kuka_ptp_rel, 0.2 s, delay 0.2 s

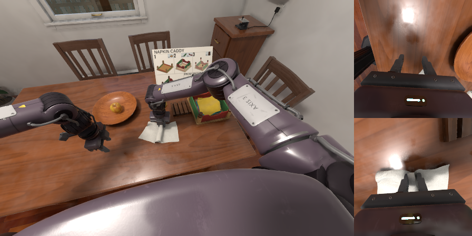R joints 88 -1 -125 64 -57 12 -8, 518 2 14, 0 0 -100, -21 -98 0, 21. L joints 108 60 -126 118 -68 -1 54, 403 274 118, 1 0 -100, 100 -1 1, 49. Torso joints 717. Base. Head -12 56. Camera 125 -13 666, 55 -12 -83, -21 -98 0

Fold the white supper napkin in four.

R: GRIP(55.7)
L: PTP_REL {A1 -0.15, A2 -0.14, A3 0.09, A4 -0.09, A5 0.03, A6 0.09, A7 0.55}
